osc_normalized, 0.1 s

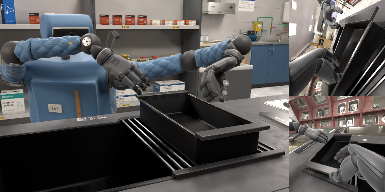R 465 362 334, -32 61 -72, 89 46 0, 44, tips 17 16 124, 26 77 125, 6 77 124, -15 78 121. L 550 601 312, 55 3 -83, -31 94 -17, 24, tips 17 -27 123, 25 -67 125, 6 -67 124, -14 -68 121. Camera 1423 415 533, -97 -4 -25, -5 100 1

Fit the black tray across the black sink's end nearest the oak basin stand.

[0.000, 0.000, 0.000, 0.000, 0.000, 0.000, 0.07, 0.000, 0.000, 0.000, 0.000, 0.000, 0.000, 0.000, 0.000, 0.000, 0.000, 0.000, 0.000, 0.000, -0.004, -0.024, 0.000, 0.000, 0.000, 0.50, 0.000, 0.000, 0.000, 0.000, 0.000, 0.000, 0.000, 0.000, 0.000, 0.000, 0.000, 0.000]
